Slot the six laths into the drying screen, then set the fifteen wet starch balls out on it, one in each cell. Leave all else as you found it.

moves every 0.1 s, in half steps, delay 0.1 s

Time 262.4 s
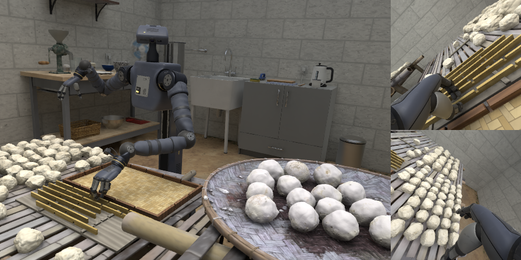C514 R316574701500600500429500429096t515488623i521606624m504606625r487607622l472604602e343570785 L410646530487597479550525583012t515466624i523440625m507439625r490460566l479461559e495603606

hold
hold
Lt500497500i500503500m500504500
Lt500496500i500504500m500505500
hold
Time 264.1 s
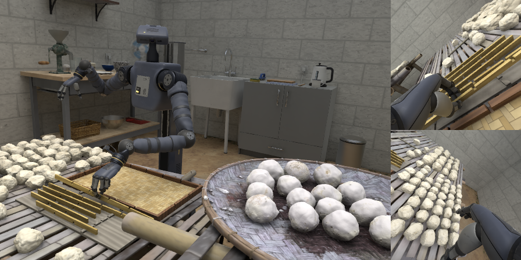C514 R316574701500600500429500429096t515488623i521606624m504606625r487607622l472604602e343570785 L410642530490598483551519584001t515462624i524445625m507445625r491460561l479460555e495601604

L533466555508500495500m499507497r500500497l500500498
L549488583506500497500
L558500595r499499498l500499498e581494543
L558500597504500498500e580490547
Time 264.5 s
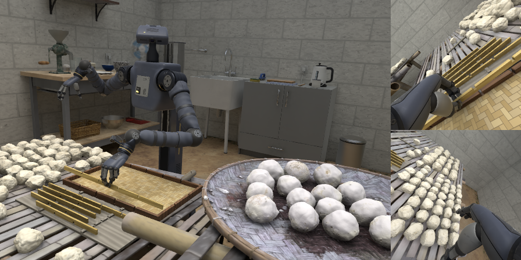C514 R316575701500600500429500429096t515488623i521606624m504606625r487607622l472604602e343570785 L418636544493599489551513585001t516462624i524445625m507446625r491460558l479460553e504599606

L558502599e576488551
L558502599502500498500r500499499l500499499e574484555
L558500599502500498500
L558500597504500498500
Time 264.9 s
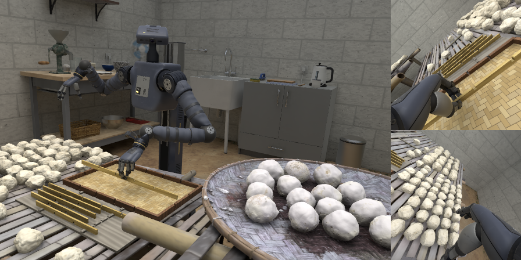C514 R316574701500600500429500429096t515488623i521606624m504606625r487607622l472604602e343570785 L431636565494599490551511585001t516462624i524445625m507446625r490459557l478458551e521596617

L553504589r500498499
L544510576502500498500
L530518551502500498500
L516524527502500498500
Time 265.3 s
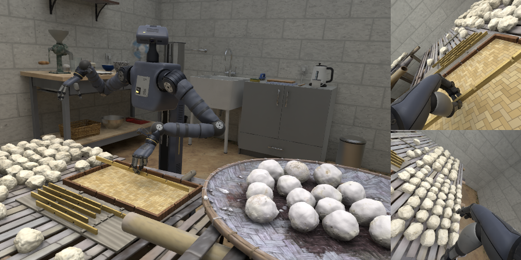C514 R316574701500600500429500429096t515488623i521606624m504606625r487607622l472604602e343570785 L441637583495600492551509585001t516462624i524445625m507446625r490457556l478458551e533592631

L507516511
L502506502
hold
hold
Ll501501502
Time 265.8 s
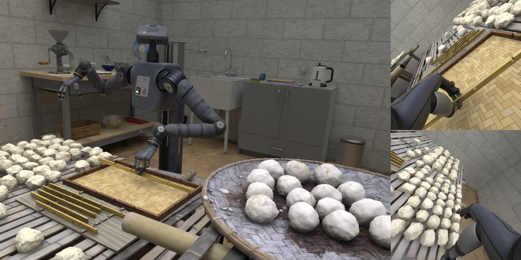C514 R316574701500600500429500429096t515488623i521606624m504606625r487607622l472604602e343570785 L443640585495600493552509585001t516462624i524445625m507446625r490457556l478458551e535592635

hold
hold
Ll501501502
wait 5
L502502502498502498500
L502506504496504496500
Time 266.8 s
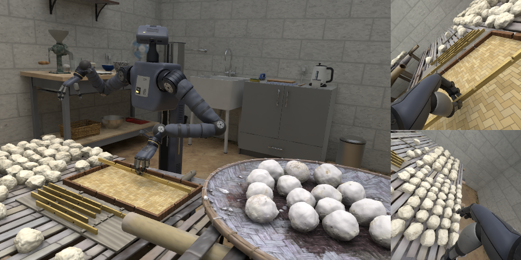C514 R316574701500600500429500429096t515488623i521606624m504606625r487607622l472604602e343570785 L443640585496600493552509585001t516462624i524445625m507446625r490457556l479460554e535592635

L502506504496504496500
L502506502496502496500
L500508500
L498510498
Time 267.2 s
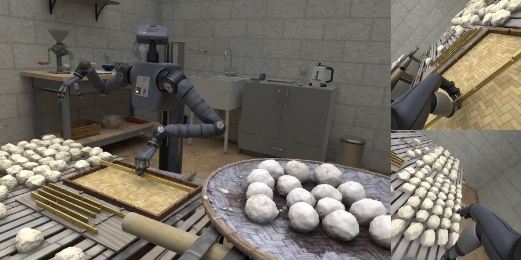C514 R316574701500600500429500429096t515488623i521606624m504606625r487607622l472604602e343570785 L443642586499599490554509584001t516462624i524445625m507446625r490457556l479460554e535592635

L498510498
L498508498
L498506498
L500508498
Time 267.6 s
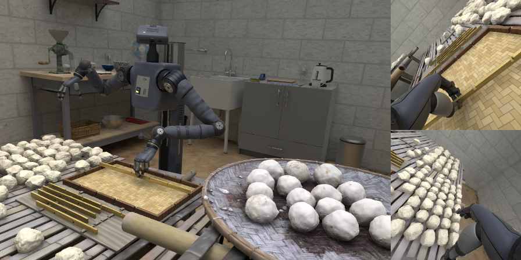C514 R316574701500600500429500429096t515488623i521606624m504606625r487607622l472604602e343570785 L443644585499599490554509584001t516462624i524445625m507446625r490457556l479460554e534593635

L502508500
L502510502
L500512502
L500514500
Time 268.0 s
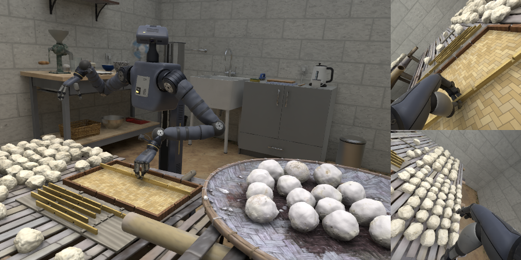C514 R316574701500600500429500429096t515488623i521606624m504606625r487607622l472604602e343570785 L443646585499599490554509584001t516462624i524445625m507446625r490457556l479460554e534593636

L500514500
L500512500e500498498
L500508500e500498496
hold
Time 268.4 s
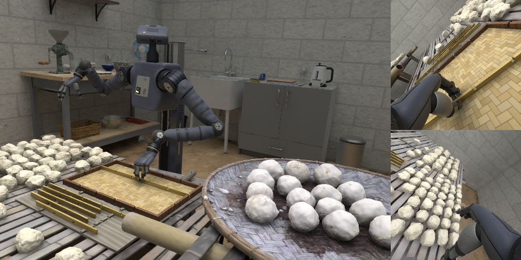C514 R316574701500600500429500429096t515488623i521606624m504606625r487607622l472604602e343570785 L443649585499599490554509584001t516462624i524445625m507446625r490457556l479460554e533594637

L500500500
hold
Lt501490497i499504499m499505498l500501501
Lt500497499i500502499m500502499
Lt500501500i500499500m500499500l500499500
Lt500502500i500498500m500498500l500499499
Lt500503500i500496500m500496500
